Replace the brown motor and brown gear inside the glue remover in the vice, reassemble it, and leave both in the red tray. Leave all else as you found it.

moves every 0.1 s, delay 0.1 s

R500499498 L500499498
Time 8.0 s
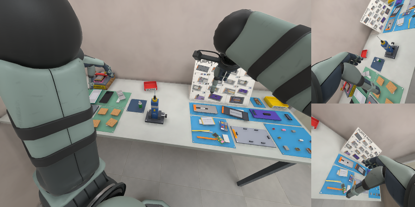C545 R555565343499600499554501584081t513490603i518589604m503590605r489590602e550521254 L445567352500600501446501416081t513510603i518411604m503411605r489410602e467507285 E533544

R500497498 L500497498
R500492498e500494501 L500492498e500493501
R500488498e501489501 L501488498e501488502
R501490498e501491501 L501490498e501490502
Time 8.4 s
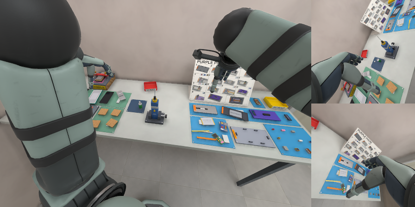C545 R555565343499600499554501584081t513490603i518589604m503590605r489590602e550522254 L445566351500600500446501416081t513510603i518411604m503411605r489410602e467507284 E533544

R501497498
hold
hold
hold
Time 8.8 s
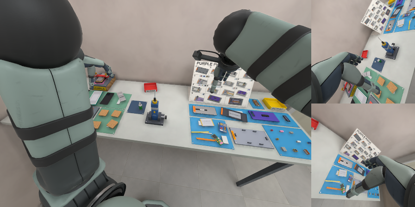C545 R555565343499600499554501584081t513490603i518589604m503590605r489590602e550522254 L445567352500600500446500416081t513510603i518411604m503411605r489410602e467507285 E533544

hold
hold
Rr500496501
Ri501500500m501500500r500476499
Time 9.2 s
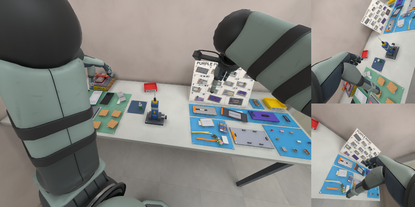C545 R555565343499600499554501584081t513490603i518589604m503590605r489590602e550521254 L445567352500600500446501416081t513510603i518411604m503411605r489410602e467507285 E533544

Ri502500500r501449481
Rm502500500r502449459
Rr503469458
Rr502492470
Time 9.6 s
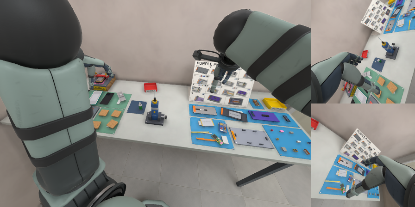C545 R555565343499600499554501584081t513490603i519589604m505590605r491536576e550521254 L445567352500600500446501416081t513510603i518411604m503411605r489410602e467507285 E533544

Rr500500488
Rr500500495
hold
Li499500500m500511500r500504501
Li497500500m500533492r500524499
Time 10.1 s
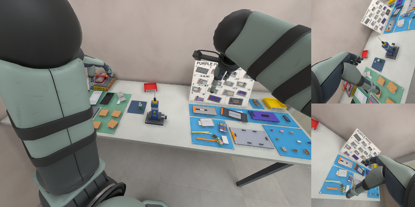C545 R555565343499600499554501584081t513489603i520589604m505590605r492534556e550521254 L445567352500600500446501416081t513510603i518411604m503411605r489410602e467507285 E533544

Li496500500m501548473r501551481
Li496500500m502541461r502551460
Lm502522465r503532456
Lr502509470
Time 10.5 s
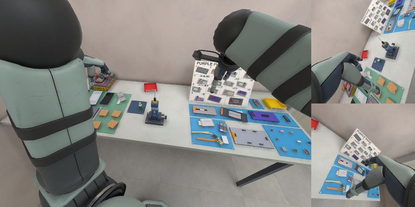C545 R555565343499600499554501584081t513489603i520589604m505590605r492534556e550521254 L445567352500600500446501416064t513510603i514411604m504457582r490458586e467507285 E533544

Lm500501493
Lm500500498r500499496
B502500502
Lr500500499 B508502509
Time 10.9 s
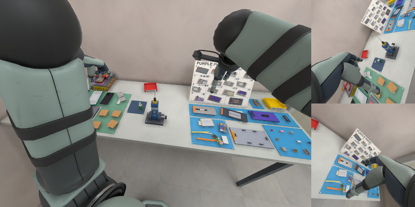C545 R555565343499600499554501584081t513489603i520589604m505590605r492534556e550521254 L445567352500600500446501416060t513511603i513412604m505463563r492466557e467507285 E533544

B517505520
B527507533
B536510543
B543512551
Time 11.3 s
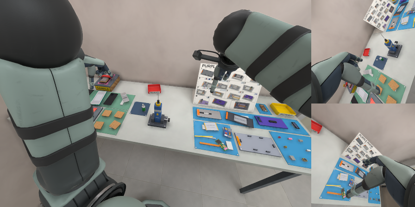C544 R555565344499600500554501584081t513489603i520589604m505590605r492534556e550522257 L445566352500600501446501416060t513511603i513412604m505463563r492466556e468507287 E533544

B547514555
B550515560
B549515560
L498498496 B548514559
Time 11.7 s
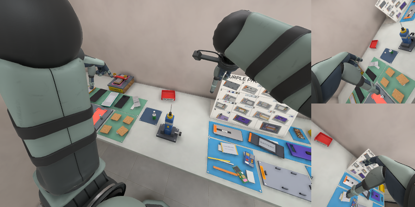C545 R555566343499600499554501584081t513489603i520589604m505590605r492534556e549522254 L445567352500600500446500416060t513511603i513412604m505463563r492466556e467507285 E533544

B544513554
B538511545
B531509537
B522506526
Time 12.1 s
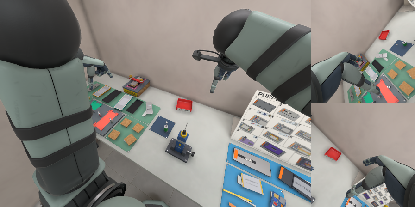C545 R555565343499600499554501584081t513489603i520589604m505590605r492534556e550521253 L444567351500600500446500416060t513511603i513412604m505463563r492466556e467506284 E533544

B512503515
hold
hold
hold
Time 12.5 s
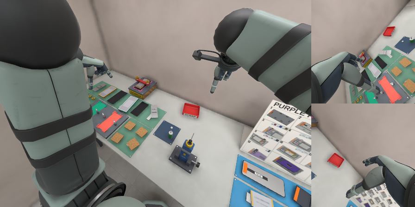C545 R555565342499600499554501584081t513489603i520589604m505590605r492534556e550521252 L444567351500600500446500416060t513511603i513412604m505463563r492466556e467506283 E533544

hold
hold
hold
hold
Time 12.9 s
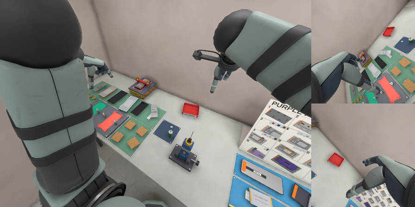C545 R555565343499600499554501584081t513489603i520589604m505590605r492534556e550522255 L445567352500600501446501416060t513511603i513412604m505463563r492466556e467507285 E533544

hold
hold
hold
E493502
